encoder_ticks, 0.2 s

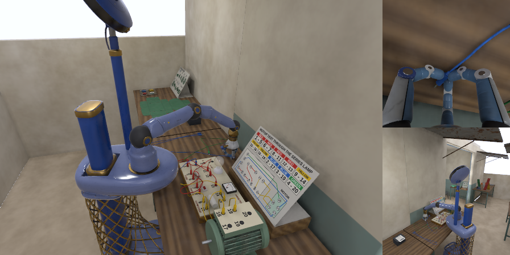R joints -47 78 -29 51 34 57 -77, 566 353 0, 0 0 -100, -13 99 0, 6, tips 0 -13 130, 7 7 130, -5 7 129. Torso joints 583. Base. Camera 338 -886 909, -4 88 -48, 100 4 1
1514,2938,1719,2630,2437,2701,1170,6,0,-13,130,7,7,130,-5,7,129,583,0,0,2048

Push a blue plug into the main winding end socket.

1509,2901,1717,2653,2427,2716,1169,0,0,-3,125,-3,-2,121,3,-2,121,584,0,0,2048
